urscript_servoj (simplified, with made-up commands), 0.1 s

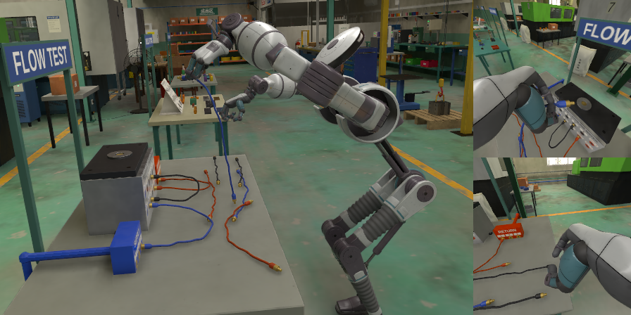R joints 142 100 -97 132 -105 55 -106, 600 -405 199, 23 50 -84, 91 -42 0, 10, tips 24 37 133, 26 80 135, 9 54 93. L joints 155 49 -85 104 -112 104 -57, 783 248 495, 51 -24 -83, -42 -91 1, 0, tips 25 -45 134, 28 -64 136, 9 -56 79. Torso joints 312. Base. Camera 756 1872 667, -7 -96 -28, -99 9 -5
right: servoj([2.4715, 1.7371, -1.6900, 2.3016, -1.8284, 0.9578, -1.8578])
right: rq_move(234)
right: set_thumb([0.024, 0.037, 0.133])
right: set_index([0.026, 0.080, 0.135])
right: set_middle([0.009, 0.054, 0.093])
left: servoj([2.7086, 0.8503, -1.4829, 1.8233, -1.9584, 1.8156, -0.9931])
left: rq_move(255)
left: set_thumb([0.025, -0.045, 0.134])
left: set_index([0.028, -0.064, 0.136])
left: set_middle([0.009, -0.056, 0.079])
set_torso([0.312])
set_base([0.000, 0.000, 0.0000])

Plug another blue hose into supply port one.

right: rq_move(233)
right: set_index([0.026, 0.079, 0.135])
right: set_middle([0.009, 0.055, 0.094])
left: servoj([2.7093, 0.8482, -1.4838, 1.8216, -1.9584, 1.8175, -0.9945])
left: set_thumb([0.025, -0.053, 0.129])
left: set_index([0.030, -0.055, 0.130])
left: set_middle([0.009, -0.057, 0.078])
